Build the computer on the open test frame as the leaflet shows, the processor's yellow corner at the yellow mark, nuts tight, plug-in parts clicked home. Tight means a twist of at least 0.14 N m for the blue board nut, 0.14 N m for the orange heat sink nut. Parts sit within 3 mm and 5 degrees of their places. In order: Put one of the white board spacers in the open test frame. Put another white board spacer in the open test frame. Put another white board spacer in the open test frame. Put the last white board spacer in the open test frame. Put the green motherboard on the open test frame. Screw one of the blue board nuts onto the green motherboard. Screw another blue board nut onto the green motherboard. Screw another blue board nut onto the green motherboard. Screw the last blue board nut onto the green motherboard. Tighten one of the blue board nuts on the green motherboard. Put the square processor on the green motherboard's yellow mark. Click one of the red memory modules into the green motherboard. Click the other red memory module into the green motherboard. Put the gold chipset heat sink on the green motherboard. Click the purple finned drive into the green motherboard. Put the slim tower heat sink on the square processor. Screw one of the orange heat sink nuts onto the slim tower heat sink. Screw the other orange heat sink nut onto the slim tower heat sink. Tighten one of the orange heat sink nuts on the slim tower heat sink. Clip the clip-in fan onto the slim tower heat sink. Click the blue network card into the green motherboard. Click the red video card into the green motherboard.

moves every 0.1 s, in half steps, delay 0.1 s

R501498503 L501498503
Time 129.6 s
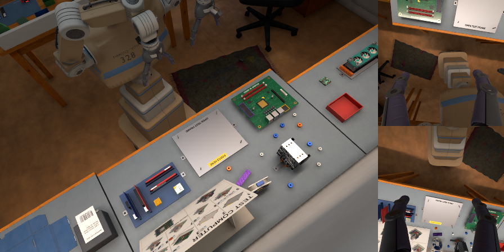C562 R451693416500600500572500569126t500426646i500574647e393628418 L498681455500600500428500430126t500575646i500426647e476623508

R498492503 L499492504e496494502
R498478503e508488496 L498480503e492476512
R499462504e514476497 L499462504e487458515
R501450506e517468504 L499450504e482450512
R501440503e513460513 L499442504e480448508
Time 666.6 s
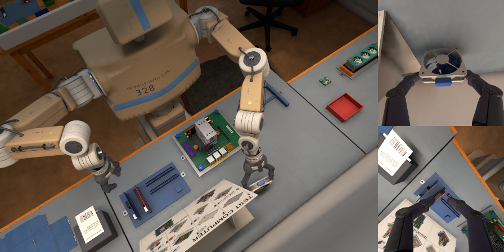C562 R412718315500600500519500598024t500479646i500520647e360640318 L545744315521588458590500545085t500555646i500454646e538665396

Lt500451490
Li500565471
hold
L499492504
L499486504
L506478506500502500500
L512468511500506500500
L514458522500516500500
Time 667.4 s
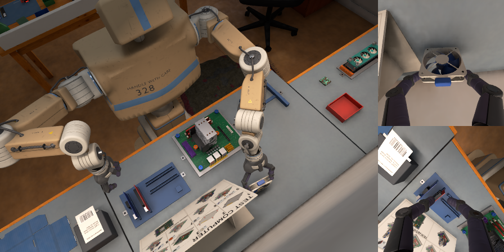C562 R412718314500600500520500598024t500479646i500520647e360640318 L545742315521588458590500544085t500554646i500453646e538664396

L512450537500528500500
L493444546500538500500e551454550
L461440551502548501500e542452549
L432440548502552501500e528460540
L415442542502552501500e514464529
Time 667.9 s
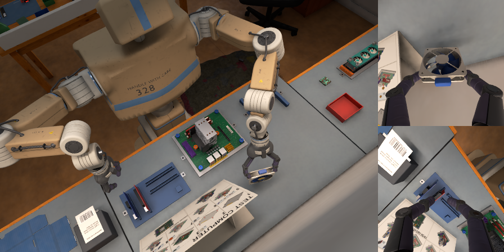C562 R412718315500600500519500598024t500479646i500520647e360640318 L543729324509588454598500518085t500554646i500453646e550654407

L404444537502552501500e502464518
L400446535501552503500e495466511
L399446536499554502500
L402446536500554500500
L400446539502554501500
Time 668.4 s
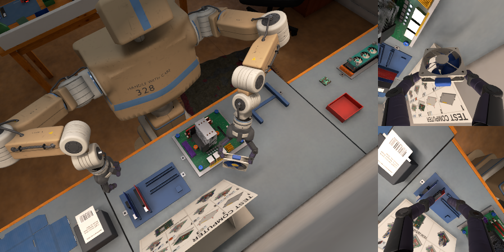C562 R412718315500600500520500598024t500479646i500520647e360641318 L519715333487588455596500472085t500554646i500453646e552644413

L403452541502552501500
L405458552502554501500
L417474567502552501500
L438492579500546500500e509492516
L462510585499538502500e522502524
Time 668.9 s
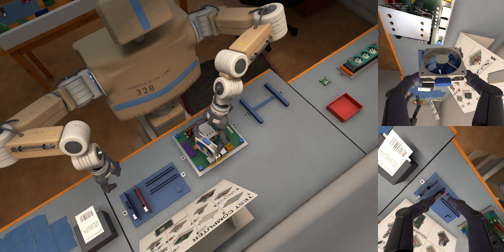C562 R412718314500600500519500598024t500479646i500520647e360641318 L493704346468589467572500430085t500554646i500453646e548638414

L482518577501526503500
L495520559502514501500
L500514536502506501500
L501506517
hold
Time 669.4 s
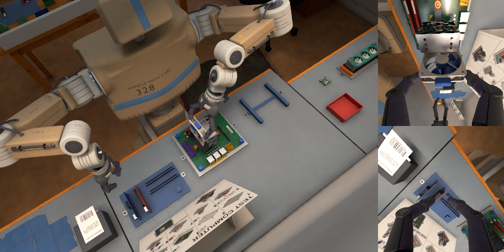C562 R412718315500600500519500598024t500479646i500520647e360641318 L488709362461588474556500417085t500554646i500453646e554639420

hold
hold
hold
hold
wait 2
L499500504
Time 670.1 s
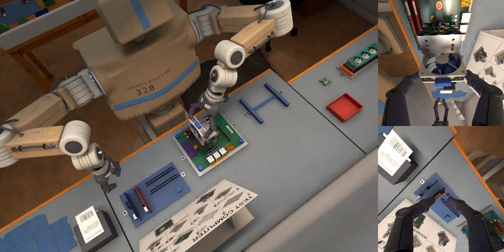C562 R412718315500600500520500598024t500479646i500520647e360641318 L488709363461588474556500417085t500554646i500453646e554639420

L498504506
L498506506
L497506505500502500500
L498510503
L501512503500500500500
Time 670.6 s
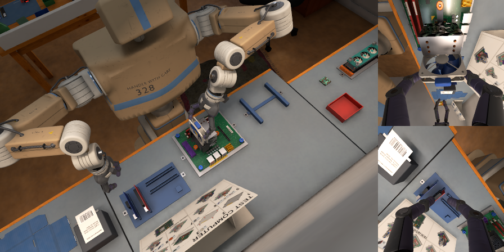C562 R412718315500600500520500598024t500479646i500520647e360641318 L488710363461588474555500417085t500554646i500453646e554640419

L501516503
L499518504
L499518504
L501518503
L501520503
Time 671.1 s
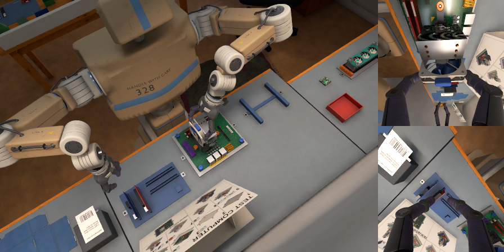C562 R412718315500600500520500598024t500479646i500520647e360641318 L488715363461589475555500417085t500554646i500453646e555643418

L501518503
L499518504
L499518504
L501520503
L501518503
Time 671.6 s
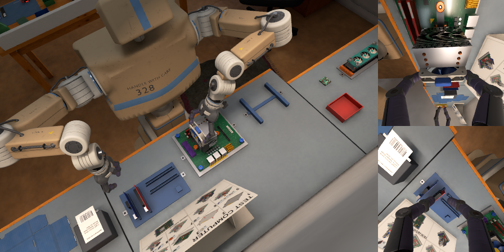C562 R412718315500600500520500598024t500479646i500520647e360641318 L488721363461588475555500417085t500554646i500453646e555647416

L501516503
L499512504
hold
hold
hold
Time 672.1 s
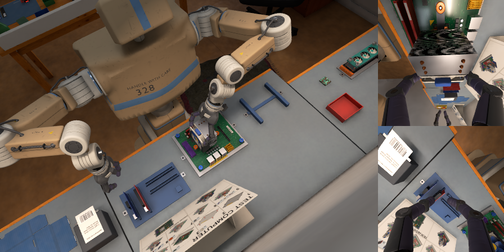C562 R412718315500600500520500598024t500479646i500520647e360641318 L488725363461588474555500417085t500554646i500453646e556649416

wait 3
L501506503
L501512503
L502520504
L502526504
L502526504
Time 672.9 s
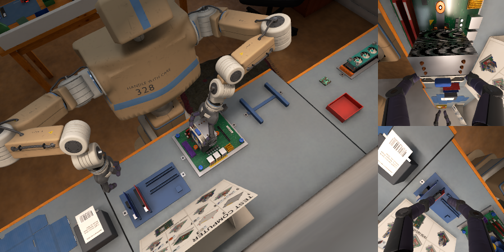C562 R412718315500600500519500598024t500479646i500520647e360640318 L487726363461588474555500417085t500554646i500453646e556650416

L501522503
L499514504
L499506504
L499504504
hold
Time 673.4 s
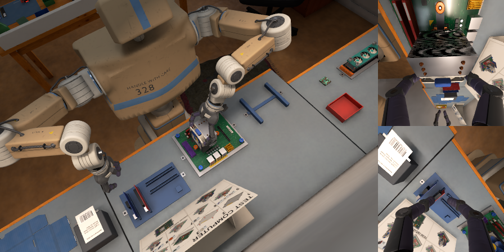C562 R412718315500600500520500598024t500479646i500520647e360641318 L488726363461588474555500417085t500554645i500453646e556650416

hold
L499498504500500500500
hold
L501498503
hold
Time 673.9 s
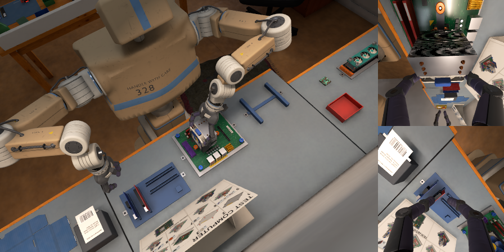C562 R412718314500600500520500598024t500479646i500520647e360641318 L488725363461588474555500417084t500554645i500453646e556650416

hold
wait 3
R502500501498490499500t500498500i500502500e502496501 Lt500464496i500550486
R501504498499476497500e497492505 Lt500489500i500516499
R503510492500456493500e492490509 Lt500501500i500499500
R502516487501438491500e487500506 Lt500503500i500497500
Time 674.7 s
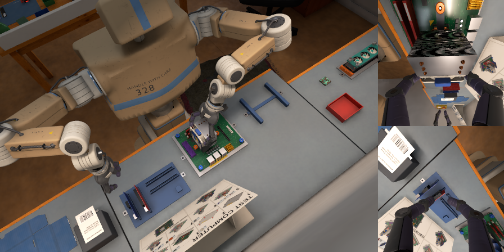C562 R412719314501600500512500599027t500478646i500522647e359640318 L488725363461588474555500417086t500554645i500452646e556650416

R503518485502428489500e487514498 L499502504t500504500i500495500
R504520483503424488500e489520495 Lt500507500i500490500
R504522483505422489500 L499494502t500505500
R502522482505420489500 L499480502501500498500t500500501i500495500
R502520482507422490500 L501464503
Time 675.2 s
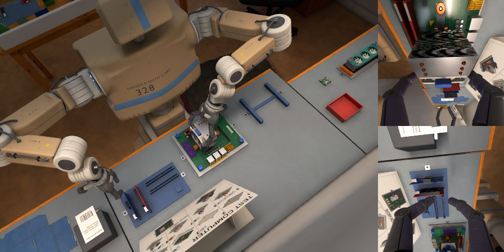C562 R413724309509599507450499586028t500478646i500522647e356642319 L488726363461588474555500417103t500562645i500443646e556650416

R505520482508418491500 L502452504t500497500
R507520483509420494500 L512456511501496498500t500498500
R507520483508420496500 L526464522502490497500
R505520482509420497500 L549474538506482492500
R505522482511420498500 L569484551511476488500
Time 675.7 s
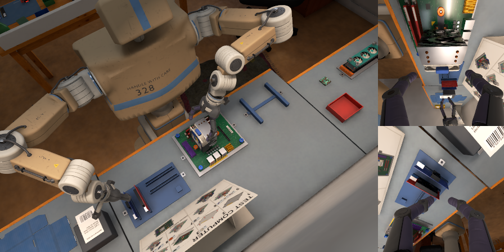C562 R414731304506598521405499531028t500478646i500522647e364644315 L490716365464589474558500419101t500559646i500441646e556644420

R506522484512422501500 L583492560513472487500e521476559
R506522484511422502500 L590494567514468486500
R506520487509432501500 L592496568516466484500
R505522489506442502500 L593496569517466485500
R503520492503462502500 L594496568519466489500
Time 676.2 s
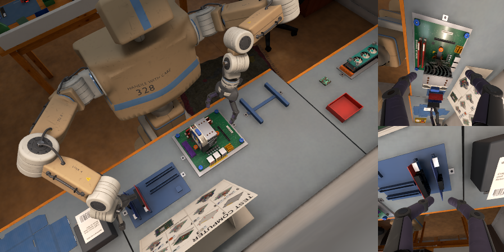C562 R415737299487595530407499463028t500478646i500522647e387645312 L512714380481595476578500437101t500559646i500441646e562638436

R501514498502480501500 L593496566519466489500e509490559
R499508502e511514498 L594498568521466487500e498476557
Re502512497 L593500566521466490500e491468554
L585506559520468492500e493480539
L577514554519470493500e500498522
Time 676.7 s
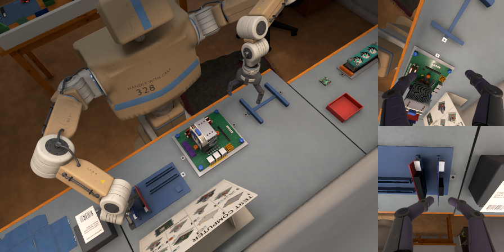C562 R415741298481594528416499446028t500478646i500522647e393647312 L538714398495599489593501464101t500559646i500441646e564635453

L557520540514478493500
L537518524511486495500
L516508513507492497500
L504500505
hold
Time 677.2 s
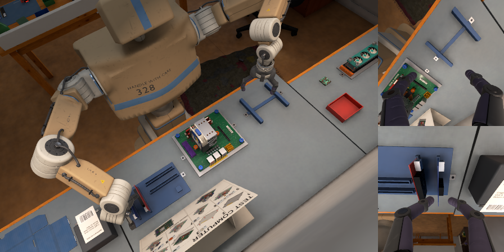C562 R415741298481594528416499446028t500478646i500522647e393648312 L551718407500600500598500481101t500559646i500441646e565636457

hold
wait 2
L497498501
R496498502 L496498499
hold
hold
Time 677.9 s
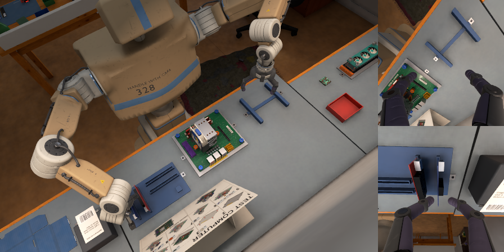C562 R415741298481594528416499446028t500478646i500522647e393648312 L551718406500600501598500481101t500559646i500441646e564636457

hold
R500506500500498500500
R500516500501496498500
R500526500
R498530499
R499526502
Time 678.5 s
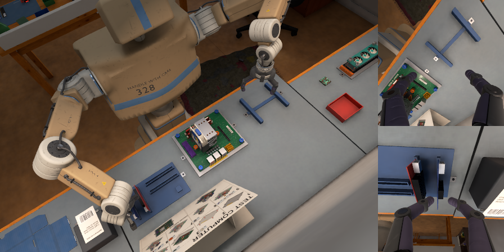C562 R415744298481594529417500445028t500478646i500522647e394650311 L551718406500600500598500481101t500559646i500441646e564636456

R499516502
hold
hold
hold
Rt500505500i500494500
hold
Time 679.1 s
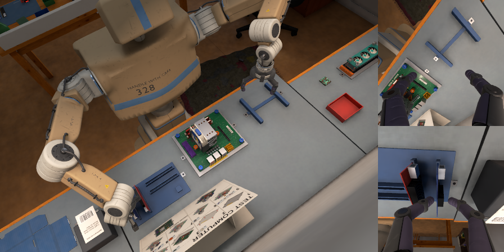C562 R415749298481594529417500445028t500478646i500522647e394653310 L551718406500600500598500481101t500559646i500441646e564636457

Rt500505500i500494500
Rt500505500i500494500
Rt500505500i500494500
Rt500505500i500494500
Rt500499500i500494500
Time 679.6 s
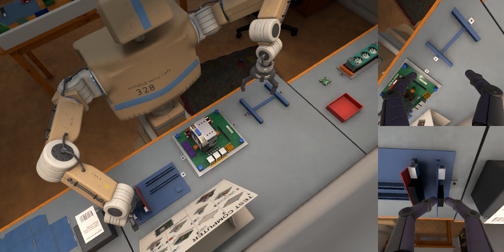C562 R416748298481594529417500445013t500485646i500514647e394653310 L551718406500600500598500481101t500559646i500441646e564636457

Rt500508497i500489496
Rt500523488i500468481
Rt500537477i500454463
Rt500539472i500451455
Ri500451456
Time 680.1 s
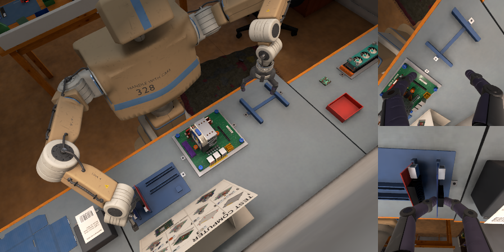C562 R416749298481594529417500445007t500487646i500510646e394653311 L551718406500600500598500481101t500559646i500441646e564636456

Rt500538474
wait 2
R496490502
R496482502
R496470502
R498460503
R499450502
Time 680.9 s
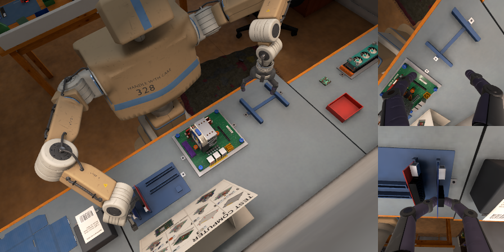C562 R415746298481594528417500445006t500488645i500510646e393651311 L551718406500600501598500481101t500559646i500441646e564636457

R499440502
R499428502
R498424503
R498438503
R498456503500498500500
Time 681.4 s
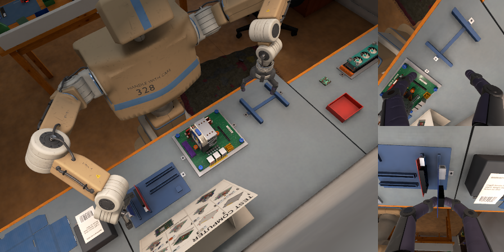C562 R415730298481594528417500445006t500488645i500510646e392641314 L551718406500600501598500481101t500559646i500441646e564636456

R499476502
R499490502500500500500
hold
hold
B499503501
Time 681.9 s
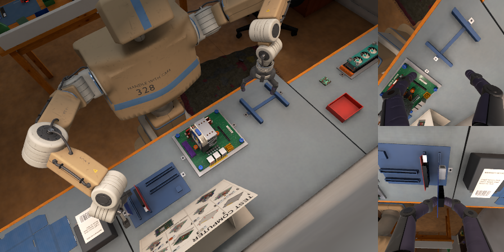C562 R415724298481594528417500444006t500488645i500510646e393637316 L551718406500600501598500481101t500559646i500441646e564636456

Rt500537475i500450455 B497512506
B495524512
B492536518
B490545522
B488553525
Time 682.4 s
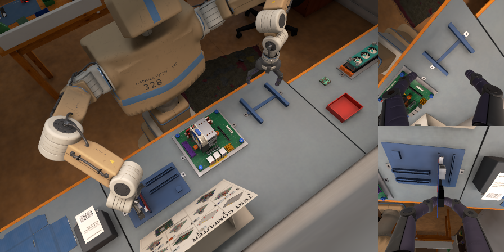C562 R429724305480594527419500441006t500488645i500510646e403637321 L559718419500600501599500485101t500559646i500441646e570636468

R498498503 B487557527
B486557527
B487554526
B489547523
B491538519
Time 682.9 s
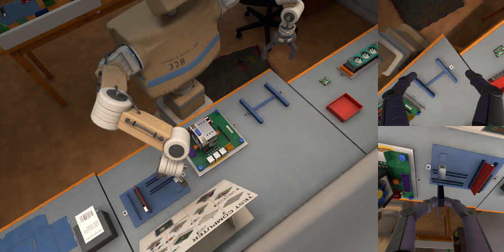C562 R460724328477594525425499434006t500488645i500510646e432637340 L579718454500600500600500494101t500559646i500441646e585636502

B494527513
B497513506
hold
hold
hold
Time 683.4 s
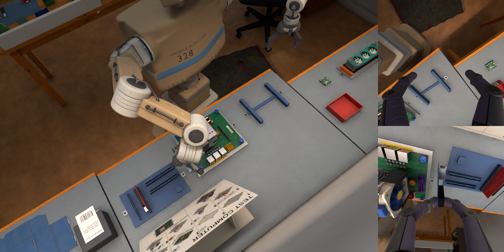C562 R469724335476594525427500431006t500488645i500510646e444638349 L585718464500600501600500497101t500559646i500441646e590635516

hold
hold
hold
hold
R510490510
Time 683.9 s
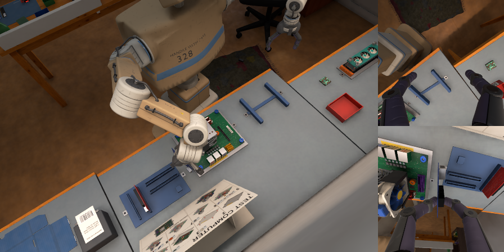C562 R470724335476594524427500431006t500488645i500510646e444637349 L585718465500600500600500497101t500559646i500441646e590636516

R525480520e525484518
R542460537e533472529
R557442551499500499500e541462541
R564430560499502499500e547458552
R566426564500504500500e550458561
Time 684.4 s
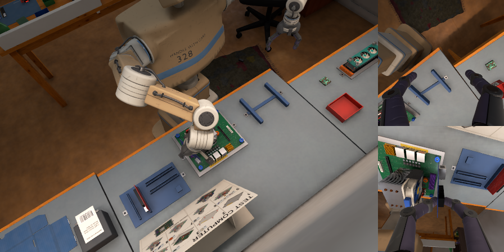C562 R480715343477594524427499431006t500488645i500510646e449632354 L585718465500600501600500497101t500559646i500441646e590635516

R567436569501506499500e550468558
R570454571501508499500e553482552
R572490570501510499500e548502534
R573518571501510499500
R567548566501510499500
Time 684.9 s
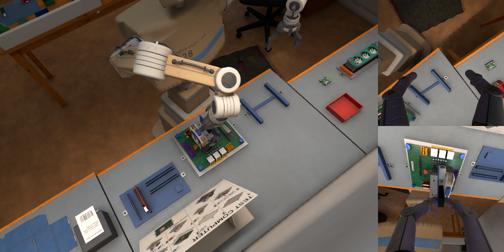C562 R500705361479594525423499436006t500488645i500510646e461625368 L585718465500600500600500497101t500559646i500441646e590636516

R561570560501510499500
R555588555501510499500
R547592549501510499500
R538594544501508499500
R532590539501506499500
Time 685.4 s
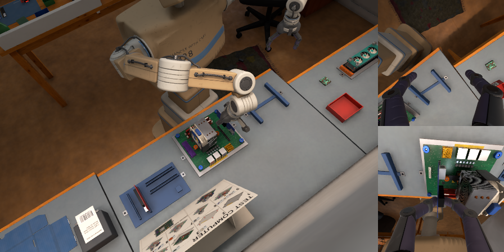C562 R515725377480594528418499443006t500488645i500510646e473639368 L585718465500600500600500497101t500559646i500441646e590635516

R524568528
R513544518
R504522507
R499506501
hold
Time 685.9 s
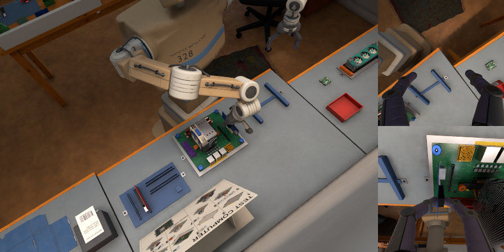C562 R520739382481594529417500445006t500488645i500510646e480651369 L585718465500600500600500497101t500559646i500441646e590635516

hold
hold
hold
R494498500
hold
hold
Ri500450454
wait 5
Rt500537474i500450456
R497502500499500501500
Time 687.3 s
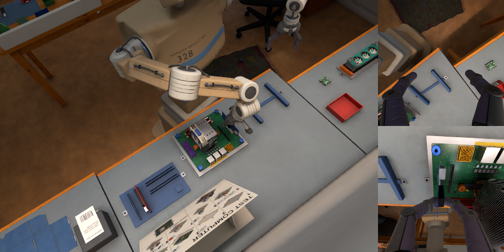C562 R520739382481594529417500445006t500488645i500510646e480651369 L585718465500600500600500497101t500559646i500441646e590635516

R497506500496500502500
R499510501494500503500
R497510500
R497512500
R497510500
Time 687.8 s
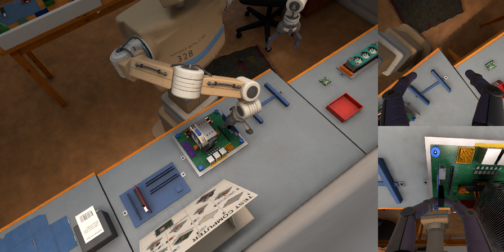C562 R521742382479594526417497445006t500488645i500510646e482652371 L585718465500600500600500497101t500559646i500441646e590635516

hold
hold
R496498502
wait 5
R497504500
R497510500
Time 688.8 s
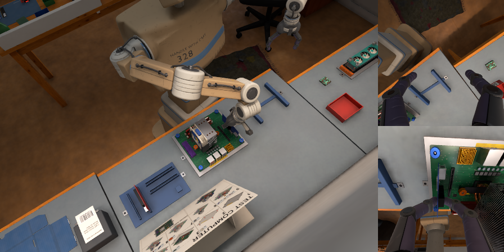C562 R521743381479594526417497445006t500488645i500510646e482653371 L585718465500600500600500497101t500559646i500441646e590635516

R496516502
R496522502
hold
R497516500
R497506500
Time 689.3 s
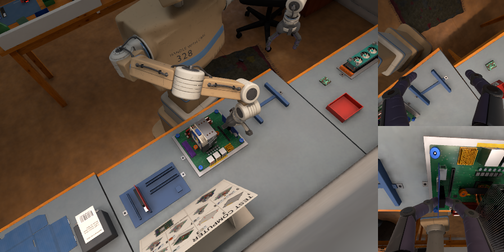C562 R521744382479594526417497445006t500489644i500512646e483654371 L585718465500600500600500497101t500559646i500441646e590635516

R497498500
R494498500
hold
hold
R496496502
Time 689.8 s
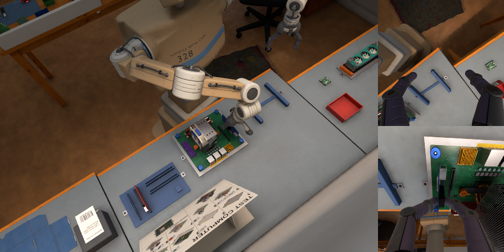C562 R521744382479594526417497445006t500489644i500511646e483654371 L585718465500600500600500497101t500559646i500441646e590635516

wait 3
Rt500532480i500454465 Lt500497500i500505500
Rt500514493i500477489 Lt500489500i500513500
R496498502t500499500i500500501 Lt500489500i500513500
Rt500497500i500502500 Lt500491500i500513500
Rt500496500i500504500 Lt500495500i500513500
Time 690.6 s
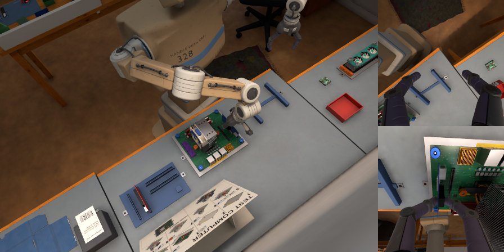C562 R521743382479594526417497445008t500487645i500512647e482653371 L585718465500600500600500497082t500550646i500451646e590635516

Rt500491500i500510499 Lt500496500i500512500
Rt500491501i500510499 Lt500495500i500512500
Rt500496501i500507500 Lt500493500i500511500
Rt500499501i500502500 Lt500489500i500505500
Lt500488500i500504500
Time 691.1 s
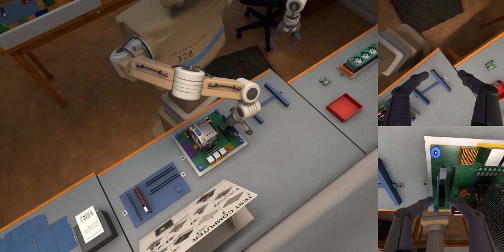C562 R521743382479594526417497445029t500477646i500522646e482653371 L585718465500600500600500497057t500542646i500469646e590635516

Lt500494500i500503500
Lt500485496i500526492
Lt500496499i500505499
Lt500498500i500496501
Lt500503502
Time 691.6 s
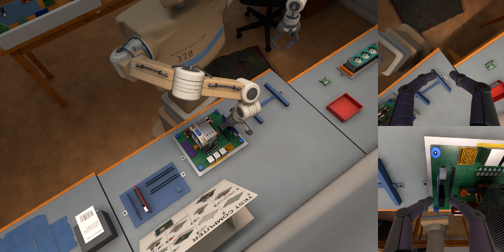C562 R521743382479594526417497445028t500477646i500522646e482654371 L585718465500600500600500497022t500524644i500485643e590635516

hold
hold
R496496499
R496494499
R496484499
